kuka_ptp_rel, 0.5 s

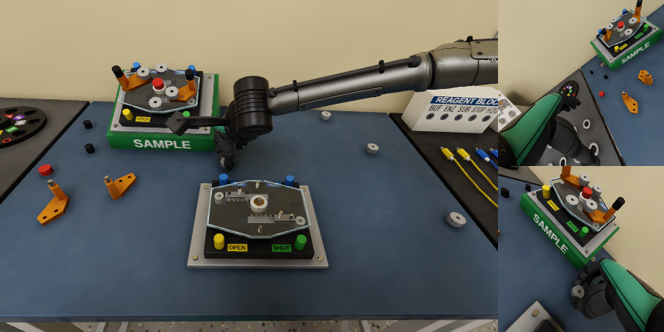R joints 125 39 -121 111 60 -58 84, 566 -100 19, 4 0 -100, 100 1 4, 18, tips 15 30 124, 24 63 125, 6 63 125, -10 40 62, -21 40 56. L joints 56 84 -23 117 82 -76 21, 496 346 154, 0 0 -100, -99 17 0, 96, tips 15 12 123, 21 -106 124, 4 -106 125, -13 -107 122, -28 -104 102. Torso joints 180. Base. Head -16 32. Camera 176 -24 379, 69 -23 -69, -26 -96 6

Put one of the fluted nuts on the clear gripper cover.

R: PTP_REL {A1 5.31, A2 6.49, A3 0.94, A4 3.54, A5 7.95, A6 5.44, A7 -17.35}
R: GRIP(3.5)
R: SET_thumb({thumb_x -1.5, thumb_y -11.6, thumb_z 5.2})
R: SET_index({index_x 0.3, index_y 3.5, index_z 1.8})
R: SET_middle({middle_x 0.7, middle_y 4.7, middle_z 2.4})
R: SET_ring({ring_x 0.1, ring_y 1.1, ring_z -3.9})
R: SET_little({little_x -0.5, little_y 0.0, little_z -2.5})
L: PTP_REL {A1 -0.21, A2 0.20, A3 -0.06, A4 0.20, A5 0.00, A6 0.26, A7 0.13}
SET_torso({t1 1.1})
